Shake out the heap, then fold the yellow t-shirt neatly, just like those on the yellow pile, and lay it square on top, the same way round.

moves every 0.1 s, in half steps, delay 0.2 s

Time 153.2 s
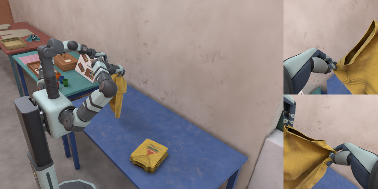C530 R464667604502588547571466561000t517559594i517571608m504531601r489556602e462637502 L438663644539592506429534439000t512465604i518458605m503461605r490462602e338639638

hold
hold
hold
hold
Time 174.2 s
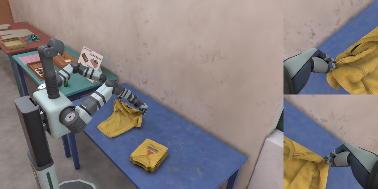C530 R504756623492599515588500548000t510536605i519541605m502543606r489538602e457664556 L458754665513599489436500423000t514464604i518455606m503460605r490462602e376675650

R477460471501482502500 L479462499498516496500
R478466473501484502500 L480466501498514496500m501512493
R482472478503486501500 L482472500499510498500
R485480483501490502500 L487482500500508500500
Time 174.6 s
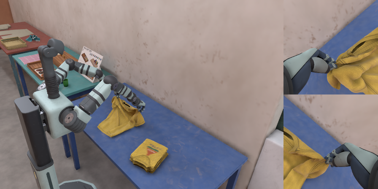C530 R499748617489598515580500560000t510536605i519541605m502543606r489538602e457653549 L454746666513598486428500431000t515464604i518455606m503460605r490462602e367671652

R492488488501494502500 L493488499
R495494494 L497492499500502500500
R498496496500498500500
hold
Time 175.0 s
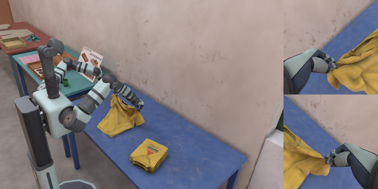C530 R496744614487598515576500565000t510536605i519541605m502543606r489538602e457649545 L452742666513598485424500434000t515464604i518455606m504460605r490462602e363669653

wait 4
R501500497
hold
hold
hold
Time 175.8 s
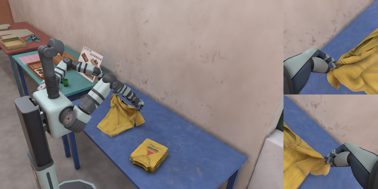C530 R496744614487598515576500565000t510536605i519541605m502543606r489538602e457648544 L452742666513598485424500435000t515464604i518455606m504460605r490462602e362668653

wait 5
R498494496 L496494497
R495488494 L494488496
R491480491502500499500 L490478494501502497500
R489470488504498498500 L488468490e483494502
R485458483503498496500 L483458488503502496500e480488501
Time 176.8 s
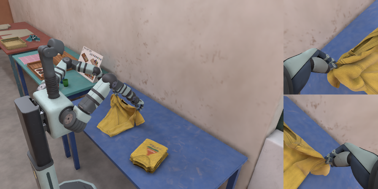C530 R496742614487598515576500565000t510536605i519541605m502543606r489538602e457648544 L451741666513598485424500435000t515464604i518455606m504460605r490462602e362668653

R483448479503498496500 L482448487e477480498
R480440479503498496500 L477438485503502496500
R479434477503496496500 L476432483504502496500
R478430475503496496500 L476430483504504496500
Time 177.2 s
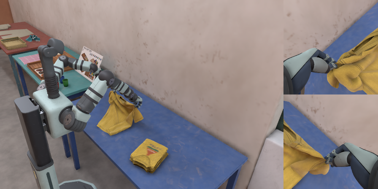C530 R493733611489598517575497566000t510536605i519541605m502543606r489538602e453641539 L448731664515598486423503436000t515464604i518455606m504461605r490462602e356665653

R478430475504496496500 L476430483503504496500
R478432475504498496500 L474430484503502496500
R479430477503498496500 L477428485504502496500
R479430477503498496500 L477428485504502496500
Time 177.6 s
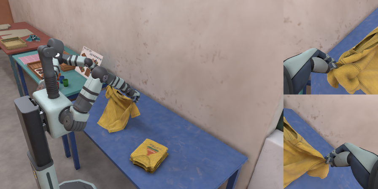C530 R489718606492598519573492568000t510536605i519541605m502543606r489538602e447631530 L443717661519598488422507438000t515464604i519455606m504461605r490462602e348658652

R479430477504498496500 L476430483504502496500e474484488
R479430477506498495500 L477430485504500496500e474484488
R480428479506500495500 L477430485504500496500e476482488
R480428479504500496500e471482456 L477428485506500495500
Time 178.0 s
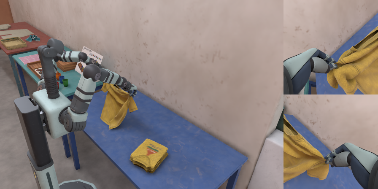C530 R484703602495597522572488569000t510536605i519541605m502543606r489538602e439625521 L438702658522597491422512439000t515464604i519455606m504461605r490462602e341654649

R480430479504500496500e513498433 L477428485506500495500
R480432479506500495500e548514418 L478430484504500496500
R484432477506500495500e553522426 L480430483504500494500
R487436479504500496500e538520447 L483436484504500496500
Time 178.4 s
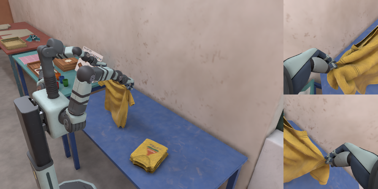C530 R480688598499597526571482568000t510536605i519541605m502543606r489538602e434621508 L432686655526596495423518439000t515464604i519455606m504461605r490462602e335649646

R486442485504500496500e527514464 L482442487504500496500
R487452487e517510476 L484454490504500496500
R488464490503500496500e511508486 L486464494
R492476493e507506492 L491476496502500499500
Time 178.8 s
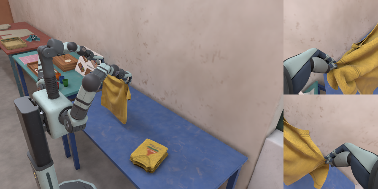C530 R478675594502595530570477567000t510536605i519540605m502543606r489538602e443625495 L429673652530595498423523440000t515464604i519455606m504461605r490462602e331646642

R497484495e504502498 L496484496
Re503500501
hold
hold
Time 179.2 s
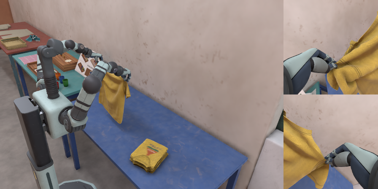C530 R476670593503595531570476567000t510536605i519540605m502543606r489538602e444626492 L427669652531595499424524440000t515464604i519455606m504461605r490462602e329644641

hold
hold
hold
hold
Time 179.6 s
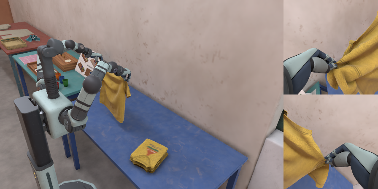C530 R476670594503595531570476567000t510536605i519540605m502543606r489538602e444626492 L427669652531595499424524440000t515464604i519455606m504461605r490462602e329644641

hold
hold
hold
hold
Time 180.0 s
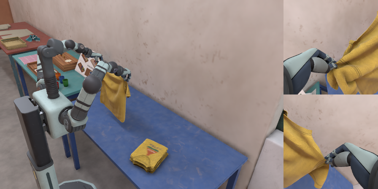C530 R476670593503595531570476567000t510536605i519540605m502543606r489538602e444626492 L427669652531595499424524440000t515464604i519455606m504461605r490462602e329644641

hold
hold
hold
hold
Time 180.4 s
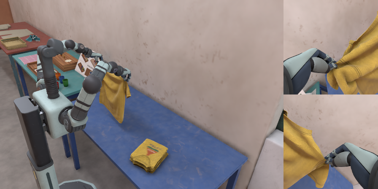C530 R476670594503595531570476567000t510536605i519540605m502543606r489538602e444626492 L427669652531595499424524440000t515464604i519455606m504461605r490462602e329644641

hold
hold
hold
hold
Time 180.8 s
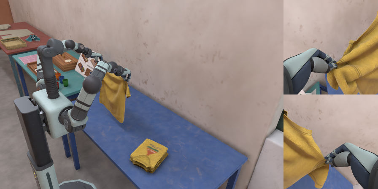C530 R476670594503595531570476567000t510536605i519540605m502543606r489538602e444626492 L427669652531595499424524440000t515464604i519455606m504461605r490462602e329644641

hold
hold
hold
R506490504e513506507 L504490507
R519480511e524510517 L512480519
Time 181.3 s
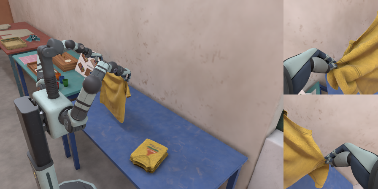C530 R476670594503595531570476567000t510536605i519540605m502543606r489538602e444626492 L427669652531595499424524440000t515464604i519455606m504461605r490462602e329644641

R539464525e533512535 L528462537
R551450535e534514550 L540450549
R537466524e523510537 L529466535501500497500
R507496501e514508506 L503496505
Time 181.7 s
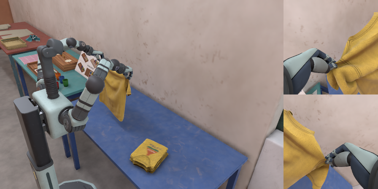C530 R481666597503595531570476567000t510536605i519540605m502543606r489538602e449628496 L430664656531595499424524440000t515464604i519455606m504461605r490462602e333642640

R454540463e531524464 L455538460e461532524
R414578427e553550437 L413574425e427556532
R415578424t505524489i497487493m502490495e554554448 L411578426
R456544457t506528486i497484492m502489494e529532478 L452544459
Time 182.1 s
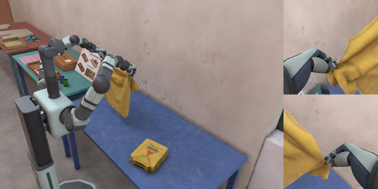C530 R483666598503595530570476567000t510536605i519540605m502543606r489538602e454631497 L432664658532595499424525440000t515464604i519455606m504461605r490462602e333643641

R505500502t506532483i496482491m501487494e509506509 L505500502
R555450546t506532482m500487493 L557450547
R586414573t505525488i497486493m500490495 L586416573499500503500
R573424560t505522490i497488494 L571424561
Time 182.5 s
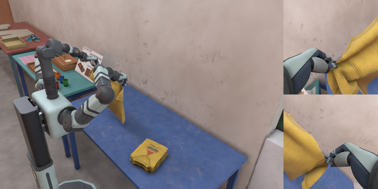C530 R472675588504595531570475567000t511536605i519540605m504543606r489538602e461638491 L421673649533595500424526440000t515464604i519455606m504461605r490462602e324650644

R532460524t506527488i497486493m502490495 L531460527
R480506483t507531484i496483491m503489494e516514492 L480506483
R434554444t505524490i497487494m503491496e537534457 L434552444
R412584423t505523490i497488494e532538439 L409582422
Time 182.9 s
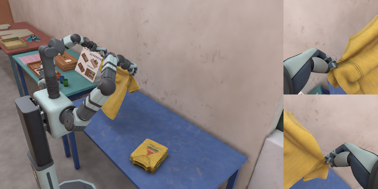C530 R487662601503595530570477567000t510536605i519540605m501543606r489538602e459634502 L435661662531595498423524440000t515464604i519455606m504461605r490462602e338642640

R434568439t504525489i497487494m500489495 L429568439
R472532471t506529486i497484492m501488494 L470532475
R499494498t506533483i496483491m501487493 L502494499
R510464506t505525489i497487494m501489495 L513464507
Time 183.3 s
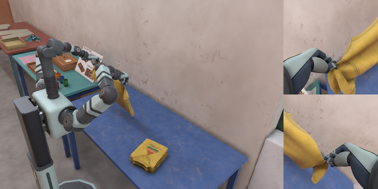C530 R472675588504595531570475567000t510536605i519539605m503543607r489538602e464641492 L420674649532595500424526440000t515464604i519455606m504461605r490462602e323650644

R506460504t504523490i497488494m500490495 L506460504
L496476497
R496492496t504525489i497487494
Rt505523490i497488494
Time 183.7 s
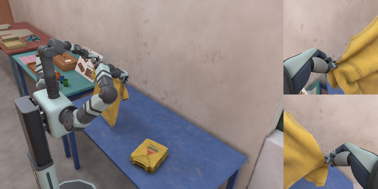C530 R473671589503595531570476567000t511536605i519540605m505543607r489538602e462639492 L422669650531595499424525440000t515464604i519455606m504461605r490462602e325648642

Ri497487494
hold
L501500497
hold
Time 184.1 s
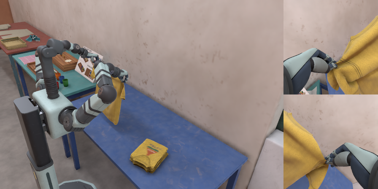C530 R472670589504595531570476567000t509536605i517540605m501543607r489538602e462639492 L421668650532595499424525440000t515464604i519455606m504461605r490462602e325647642

R498498496 L499500498
hold
hold
L499498498
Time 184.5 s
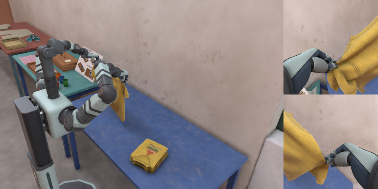C530 R472670589504595531570476567000t509536605i518540605m501543607r489538602e462639492 L421669650531595499424525440000t515464604i519455606m504461605r490462602e325647642

R499500498
hold
hold
hold
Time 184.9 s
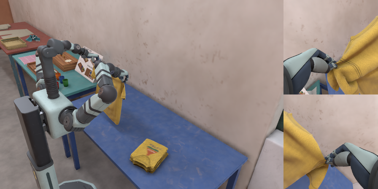C530 R473670589504595531570476567000t509536605i518540605m501543607r489538602e462639492 L422669650531595499424525440000t515464604i519455606m504461605r490462602e325647642

hold
hold
hold
hold
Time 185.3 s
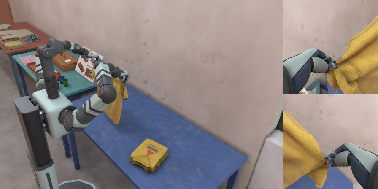C530 R473670589504595531570476567000t509536605i518540605m501543607r489538602e462639492 L421669650531595499424525440000t515464604i519455606m504461605r490462602e325647642

hold
hold
hold
hold
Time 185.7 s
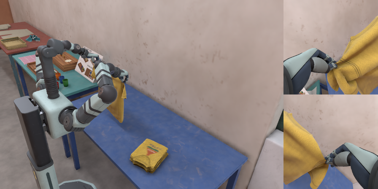C530 R473670589504595531570476567000t509536605i518540605m501543607r489538602e462639492 L421669650531595499424525440000t515464604i519455606m504461605r490462602e325647642

hold
hold
hold
hold
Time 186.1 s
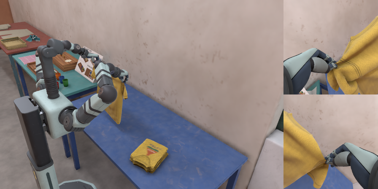C530 R473670589504595531570476567000t509536605i518540605m501543607r489538602e462639492 L421669650531595499424525440000t515464604i519455606m504461605r490462602e325647642

hold
hold
hold
hold
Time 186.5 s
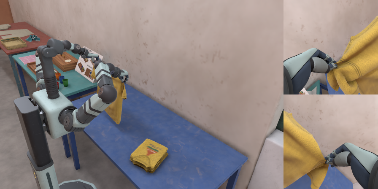C530 R473670589504595531570476567000t509536605i518540605m501543607r489538602e462639492 L421669650531595499424525440000t515464604i519455606m504461605r490462602e325647642

hold
hold
hold
hold
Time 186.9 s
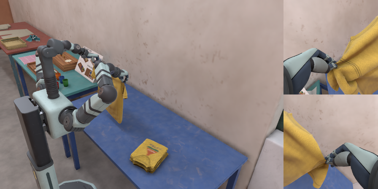C530 R473670589504595531570476567000t509536605i518540605m501543607r489538602e462639492 L421669650531595499424525440000t515464604i519455606m504461605r490462602e325647642

hold
hold
hold
hold
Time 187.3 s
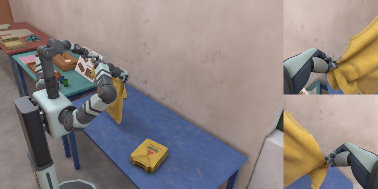C530 R473670589504595531570476567000t509536605i518540605m501543607r489538602e462639492 L421669650531595499424525440000t515464604i519455606m504461605r490462602e325647642

hold
hold
hold
hold
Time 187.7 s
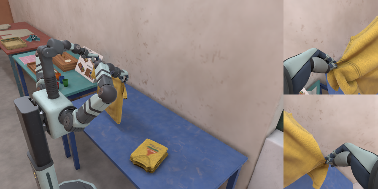C530 R473670589504595531570476567000t509536605i518540605m501543607r489538602e462639492 L421669650531595499424525440000t515464604i519455606m504461605r490462602e325647642

hold
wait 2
R496498496 L496498496
R495498494 L493498495498500501500
R490498489498500501500 L488498490499500503500
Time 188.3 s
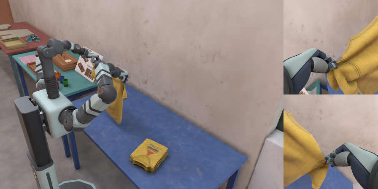C530 R473670589504595531570476567000t509536605i518540605m501543607r489538602e462639492 L421669650531595499424525440000t515464604i519455606m504461605r490462602e325647642

R487498487496500504500 L487498487497500504500
R482500482496500504500 L482498482496500504500
R478500480494500505500 L477500480495500507500
R474502475493500508500 L472502476495500507500
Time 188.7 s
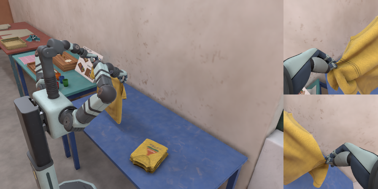C530 R470670587502596529571478568000t509536605i518540605m501543607r489538602e462638491 L419669648529596497423522440000t515464604i519455606m504461605r490462602e324647641

R469502473493500508500 L470502472494500510500
R464504469491500509500 L467502470492500511500
R463504467489500510500 L463504467490500512500e495500498
R462508465488500513500 L461506466491500513500
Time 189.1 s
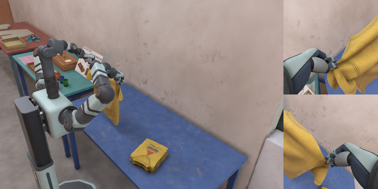C530 R464671582497597524572486568000t509536605i518540605m501543607r489538602e460637489 L413670643523597493422514439000t515464604i519455606m504461605r490462602e322646640

R459510463487500513500e497500495 L458510465490500516500
R452514459484500517500e494496492 L454514458485500519500
R450520454480500519500e483492484 L450520454482500522500e482490482
R451528455480500522500t506527488i498485493m503489495e487494487 L449528456482500522500e479490481
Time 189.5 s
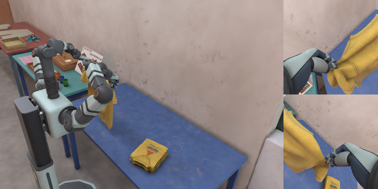C530 R456673574487598515572499569000t509536605i518540605m501543607r489538602e458637487 L404672635513598485421501438000t515464604i519455606m504461605r490462602e320646639

R455536460480500522500t507531485i498483491m503488494 L455534460482500522500e485494488
R475544477484500517500t508535481i497481489m504487492 L475542477485502519500
R498552496488500513500t508538477i497479487m503485491 L496552497491502513500t504463474
R519564515t507536478i496479488 L516564514495500507500
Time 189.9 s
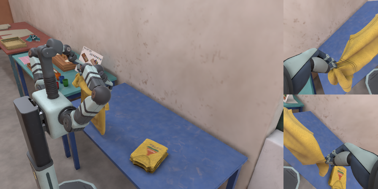C530 R445680565473596501571519567000t510537605i518540605m504543607r489538602e456636484 L394678626498596472423481440000t515463604i519454606m504461605r490462602e316644636

R528572524t506529485i497484491m502488493 L527572522
R530570525t506525488i497486493m502489494 L530570525
R533564526t507529485i497484491m502488493 L531564527503500496500
R537560528503500496500t507533482i496482490m500486493 L534558528504500496500
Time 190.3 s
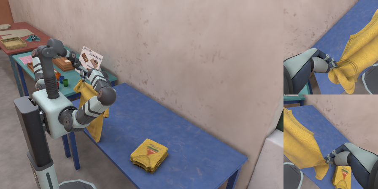C530 R449694568469595497570525567000t510538605i518539604m503543607r489538602e462639488 L398693630493595469424475441000t516463604i519454606m504461605r490462602e319648640

R539556532504500496500t506536478i495479488m499485492 L538556530504500496500
R542554535504500496500t507539474i495476485m501487492 L539554534503500496500
R545552536504500496500t508539473i495474484e528530533 L543552537502500495500
R546550537504500496500e529532535 L546550537504500494500
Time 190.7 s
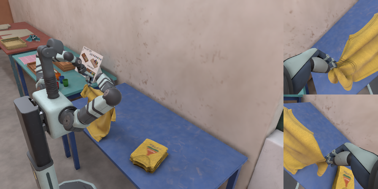C530 R457707575470595499570523567000t511540604i519541605m504537605r489538602e468644494 L406706636495596471423478440000t516463604i519454606m504461605r490462602e324652645

R546550537504500496500t507536476i495476485 L546548537504500496500
R548548538504500496500t506529483i496479489m501491495 L546548537504500496500
R548548538504500496500t507532479i495477487m501490494 L544548538
R546548537504500496500t508536476i495474485m501489493 L544548538503500496500e542524517
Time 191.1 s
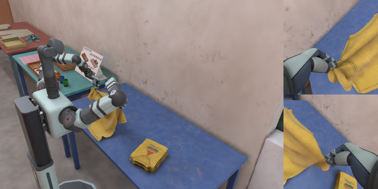C530 R467719584473596501571519568000t511542604i519542605m504538605r489538602e473650501 L416717645497596473423481440000t516463604i519454606m504461605r490462602e331655649

R546548537504500496500t508537474i495473484 L545548540504500494500e542528517
R544548538504500496500 L546548537504500494500e543526514
R546550537504502496500 L543550537504500496500
R545548536 L543550537504500496500
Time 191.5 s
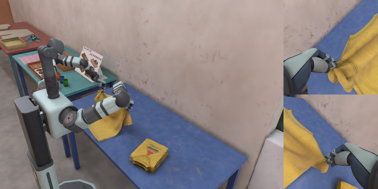C530 R478730593476597503571516568000t511542604i519542605m504538605r489538602e477656509 L427728654500597475422484439000t516462604i519454606m504461605r490462602e340659652

R545548536505500497500 L543548537
R544548538504500496500 L546548537503500496500
R546548537504500496500 L546546537504500494500
R546546537504500496500 L544548538504500494500
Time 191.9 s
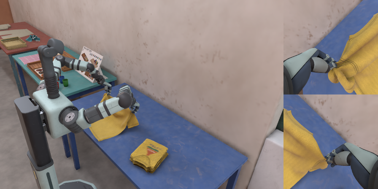C530 R488741602478597506572513569000t511542604i519542605m504538605r489538602e479663517 L437739663502597476422487439000t516462604i519454606m504461605r490462602e350664654

R545546536504500496500 L543548537504500496500
R543548537504500496500 L543548537504500496500
R545548536504500496500 L543548537504500496500
R542548535e496556540 L542548535503500496500
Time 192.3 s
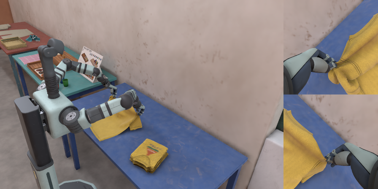C530 R498751610480598508572509569000t511542604i519542605m504538605r489538602e480671525 L447750672505598479421491439000t516462604i519454606m504461605r490462602e360671655

R539546534505500497500e493556544 L539546532503500496500
R538544530e489554544 L535544529503498496500
R534540528t507534478i495476486m501490494 L534542528
R528538524t507533479 L530538525
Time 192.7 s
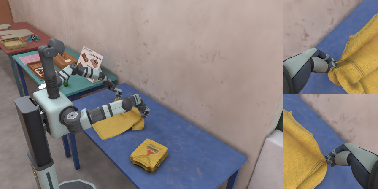C530 R508763619482598510572506569000t511542604i519542605m504538605r489538602e479681534 L456761680507598481421494439000t516462604i519454606m504461605r490462602e371680653

R526536520t505526485i496480489m501492495 L526536520
R520532517501500497500t504519491i496484493m501495497 L519532515
R515530512t504517492i497485493 L514530511
R511526508 L511526508
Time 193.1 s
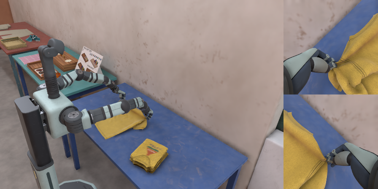C530 R514771624482598510572506569000t511542604i519542606m503538605r489538602e475691543 L463770685508598481421494438000t516462604i519454606m504461605r490462602e381690649

R507522505 L509524504
R505518502 L506520504
R502516499 L503514501
R499510498 L499508498
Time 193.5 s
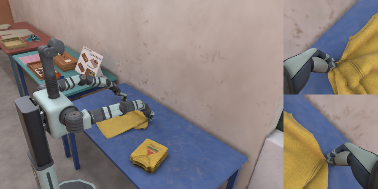C530 R517777627483598510572505569000t511541604i518542606m505539605r489538602e471699550 L466776688508598481421494438000t516462604i519454606m504461605r490462602e388698645

R498504496 L496504497
L496500497
hold
hold
